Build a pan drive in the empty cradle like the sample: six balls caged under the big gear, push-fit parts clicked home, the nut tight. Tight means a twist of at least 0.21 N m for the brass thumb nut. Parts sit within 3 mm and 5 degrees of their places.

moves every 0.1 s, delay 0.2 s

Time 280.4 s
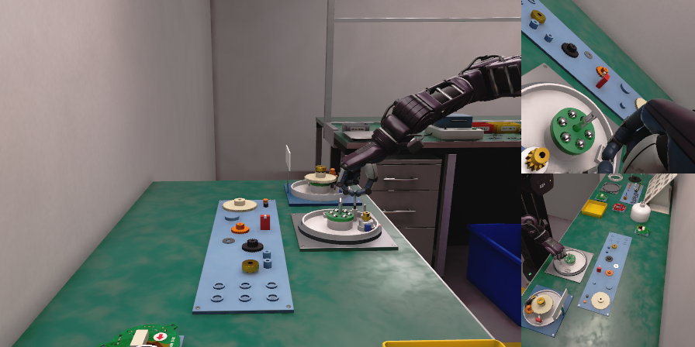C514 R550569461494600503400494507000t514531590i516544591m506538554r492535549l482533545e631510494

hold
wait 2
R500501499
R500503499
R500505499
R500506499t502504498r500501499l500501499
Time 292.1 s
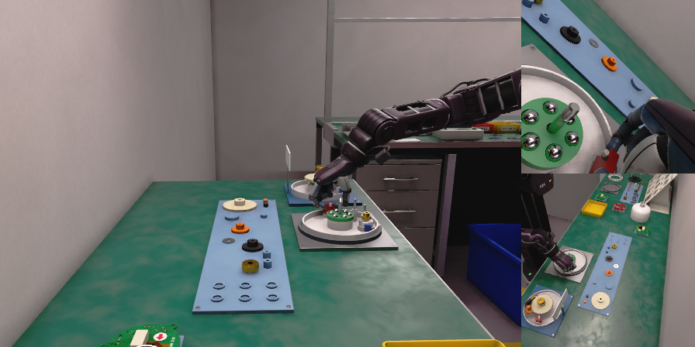C514 R538578467500600501400500498008t514524591i515552592m505537553r491535547l482535543e624524492

Rt499496500i499504500
Ri500504500m500500501r500500501l500500501
Rt500500499i500503500m500499505r500500503l500500502
Rm500499506r500501505l500499502
Rm500499506r500499505l501498504
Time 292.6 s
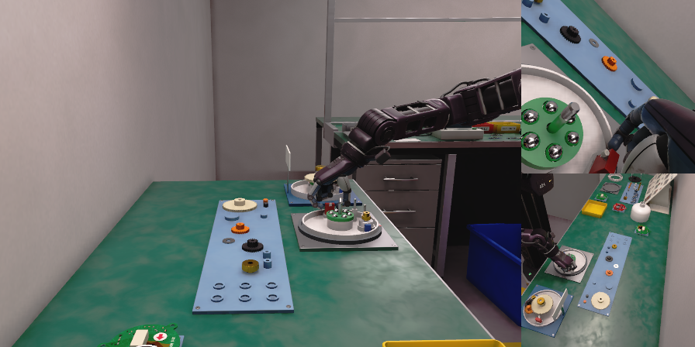C514 R538578467500600501400500498015t514519591i514558592m505537554r492534548l482535543e624524492

Rm500500504l500499503
Rm500500503r500499503l500500503
Rl500500502
hold
R500498499r500500501
R500492499l500500501
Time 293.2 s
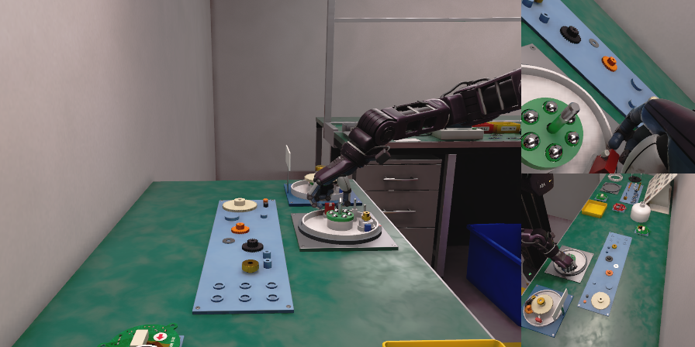C514 R538578467500600501400500498015t514520590i514559592m505536562r492533554l482533549e624524492

R500485499
R500482499
R500482499
R500489499
R500495499
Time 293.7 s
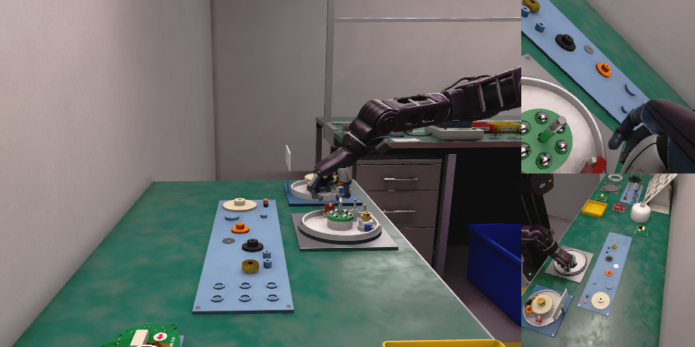C514 R538571467500600501400500498015t514520590i514559592m505536562r492533555l482533550e624521492

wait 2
Rt504502501i499503501m500500501
Rt522513502i499517506m499501513r500500506l501499501
Rt537529496i501540503m498526539r499506527l500499512
Rt538543484i506549494m498570537r495540545l494518534
Rt520550474i508542485m499585512r494578528l485554531
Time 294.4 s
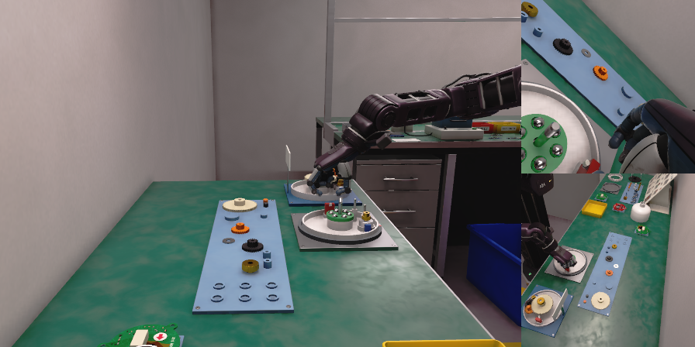C514 R538570467500600501400500498014t520523592i513564594m505536565r492533556l482533550e624521492

Rt496544473i507520489m500565488r495578502l482566511
Rt490526483i504508493l488550491
Rt492509495i501499501m500507495r500516489l497521488
Rt497494506i495482514m500482511r500496503l500505496
Rt494481511i492454523m500441512r502464514l502487508
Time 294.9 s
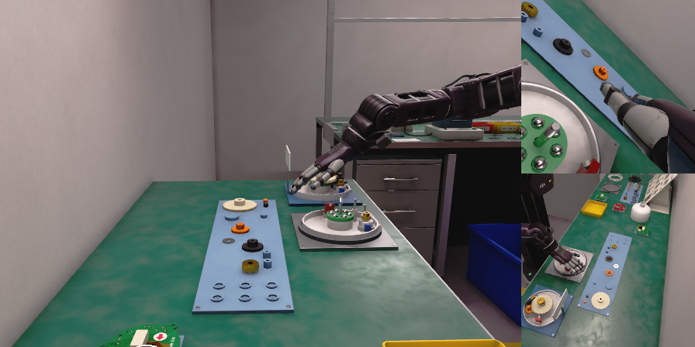C514 R538570467500600501400500498023t552584563i521617585m503623591r486614590l465594580e624521492

Rt485470510i493434518m501418484r504427499l509451508
Rt475463501i498442506m502435462r505428467l514436484
Rt477469495i501465498m502470462r505455459l512452467
Rm501494481r502487471l508482469
Rt492491497i500495499m500499493l503497487
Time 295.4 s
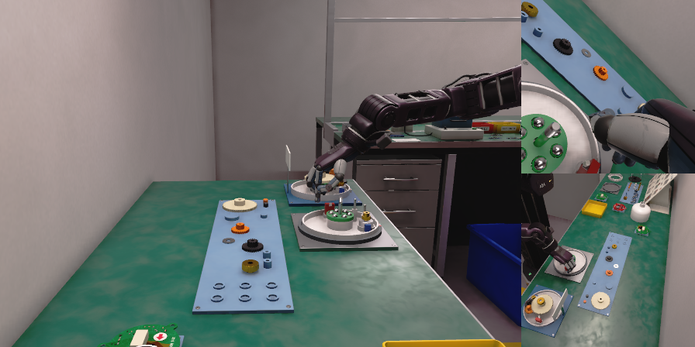C514 R538570467500600501400500498000t535559574i513556608m504543583r489546588l473551583e624521492

Rr500500495l501500495
R500499499499499501500t499499499r500501496l500500497
R501497500497498504500t499499499i500499500
R502496500494497506500t498499499
R504497501492495508500
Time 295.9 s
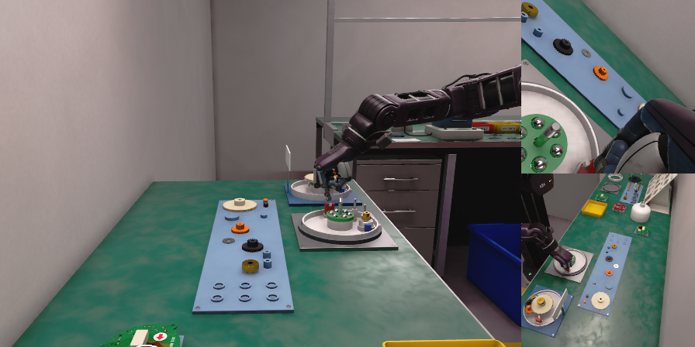C514 R538570467500600501400500498000t520538569i514541605m505536563r492534557l481533551e624520492

R504499501491494509500
R503502501492495509500
R502502500494497506500
hold
R500500499
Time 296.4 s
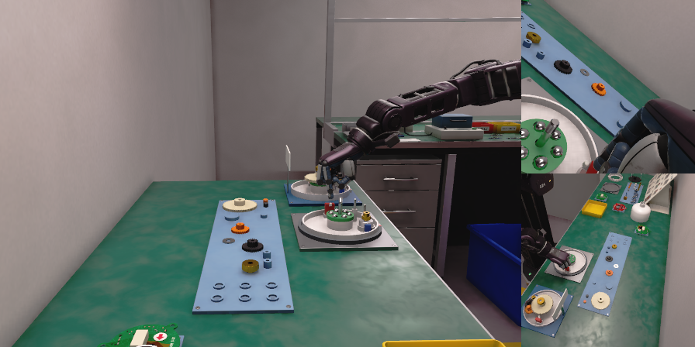C514 R539569467487598488401485491000t518537568i514540605m505536563r492534556l481533551e630512494

R500500499500500500500
hold
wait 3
R499500499
hold
hold
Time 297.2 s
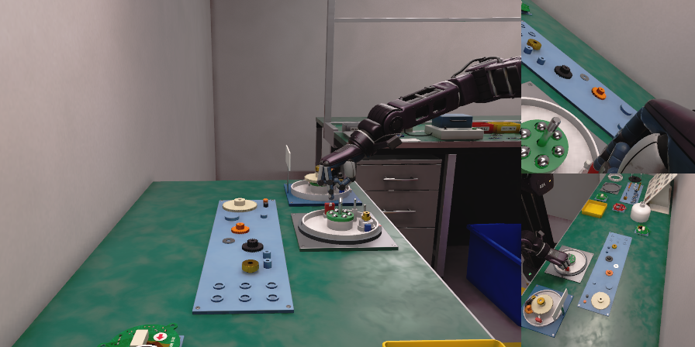C514 R540570467485598485402483490000t518537568i514540605m505536563r492534556l481533551e630511494

hold
R500502499
R501504499499500500500
R501505499
R500504499
R500504499
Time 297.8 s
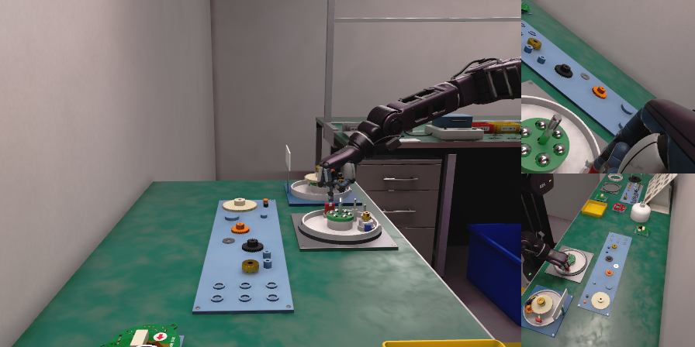C514 R540571467485597484402483490000t518537568i514540605m505536563r492534556l481533551e630512494

R500506499
R501509499
R501513499
hold
Ri500502501
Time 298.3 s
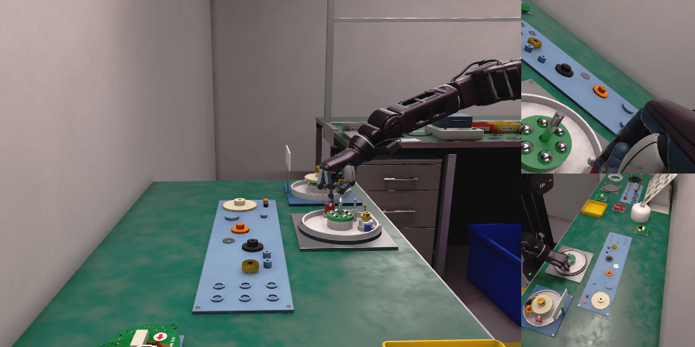C514 R539572467483597484402481490000t518537568i515539604m505536563r492534556l481533551e630512494

hold
R501512499
hold
R501508499
R501501499
R503491498500497498500
R508479495500491499500
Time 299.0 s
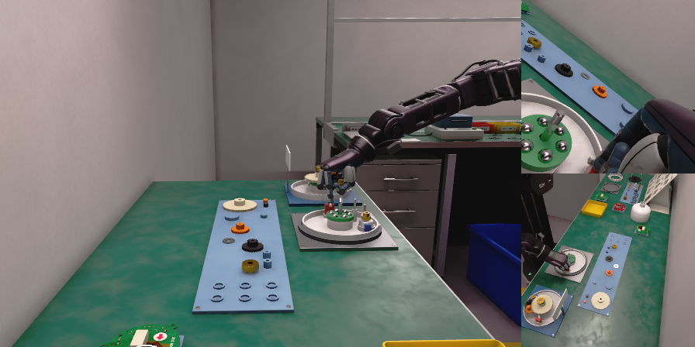C514 R539572467483597484402481490000t518537568i515540605m505536563r492534556l481533551e630512494

R516474490500487500500
R524481486500485500500i500499500
R526492485500486500500
R520501488500489500500
R511504493500493500500
